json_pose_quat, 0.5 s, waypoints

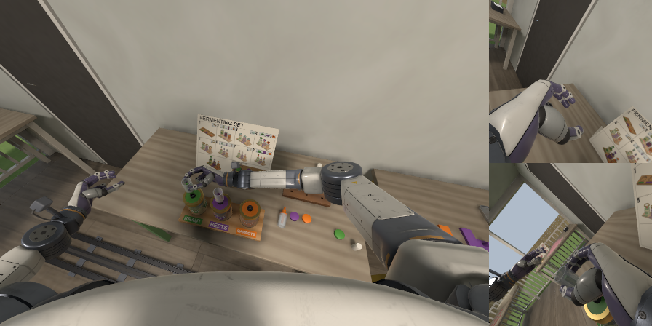R 450 212 228, -53 85 -7, 85 53 0, 29, tips 15 24 124, 24 68 125, 7 69 125, -10 43 56, -22 42 51. L 438 460 275, 75 -57 -34, -60 -80 0, 45, tips 15 -17 125, 23 -77 125, 6 -76 125, -10 -40 66, -22 -39 60. Base. Head 0 52. Camera 125 0 769, 62 0 -79, 0 -100 0
{"right": {"position": [0.450, 0.212, 0.228], "rotation": [0.598, -0.354, -0.639, -0.330], "gripper": 0.029, "thumb": [0.015, 0.024, 0.124], "index": [0.024, 0.068, 0.125], "middle": [0.007, 0.069, 0.125], "ring": [-0.010, 0.043, 0.056], "little": [-0.022, 0.042, 0.051]}, "left": {"position": [0.438, 0.460, 0.275], "rotation": [0.182, 0.777, -0.261, 0.543], "gripper": 0.045, "thumb": [0.015, -0.017, 0.125], "index": [0.023, -0.077, 0.125], "middle": [0.006, -0.076, 0.125], "ring": [-0.010, -0.040, 0.066], "little": [-0.022, -0.039, 0.060]}, "base": [0.000, 0.000, 0.000], "head": [-0.002, 0.907]}

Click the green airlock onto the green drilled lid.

{"right": {"position": [0.450, 0.216, 0.225], "rotation": [0.595, -0.359, -0.641, -0.325], "gripper": 0.014, "thumb": [0.018, 0.056, 0.113], "index": [0.022, 0.051, 0.120], "middle": [0.006, 0.054, 0.119], "ring": [-0.010, 0.044, 0.055], "little": [-0.021, 0.041, 0.051]}, "left": {"position": [0.437, 0.460, 0.275], "middle": [0.006, -0.077, 0.125], "ring": [-0.010, -0.040, 0.067], "little": [-0.021, -0.039, 0.060]}}
